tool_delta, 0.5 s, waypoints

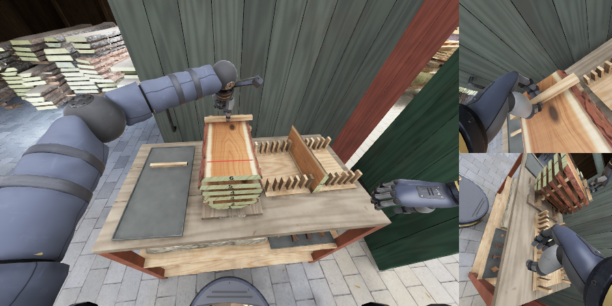R 489 455 213, 11 98 19, -95 4 32, 34, tips 15 22 124, 21 71 125, 4 71 125, -12 72 122, -28 74 109. L -8 342 554, 0 100 0, 7 0 -100, 13, tips 15 -33 124, 24 -61 125, 7 -61 125, -10 -42 56, -22 -42 51. Base. Head 0 45. Camera 1499, 0 71 71, 100 0 0

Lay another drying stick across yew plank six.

R500501499500500500499t500500500i500500500m500499500r500500500l500500500 L498501508499500500487t502484495i499508497m499507497r500500500l500500500 B500500500
